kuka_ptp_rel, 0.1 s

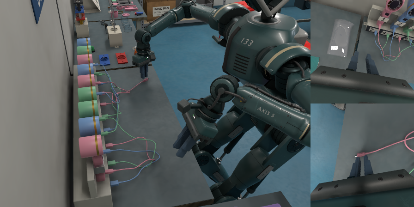R joints 81 77 -97 106 84 -76 -93, 397 -399 31, 0 0 -100, 84 55 0, 11. L joints 75 84 -60 126 77 -80 42, 436 350 220, 52 0 -86, 0 -100 0, 23. Torso joints 315. Base. Camera 627 926 791, -17 -80 -57, -98 22 -1

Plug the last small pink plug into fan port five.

R: PTP_REL {A1 -0.22, A2 -0.09, A3 -0.08, A4 -0.04, A5 -0.14, A6 0.26, A7 0.09}
